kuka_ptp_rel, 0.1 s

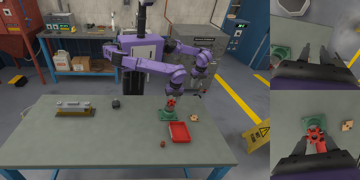R joints 102 1 77 67 -42 -100 108, 531 62 129, 0 0 -100, 25 97 0, 57. L joints 59 70 132 121 38 134 162, 425 300 147, 0 0 -100, 25 97 0, 34. Torso joints 754. Base. Camera 1123 -362 722, -77 24 -59, 27 96 3

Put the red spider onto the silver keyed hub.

R: PTP_REL {A1 -0.18, A2 -0.08, A3 -0.15, A4 -0.06, A5 -0.21, A6 0.28, A7 -0.12}
R: GRIP(53.0)
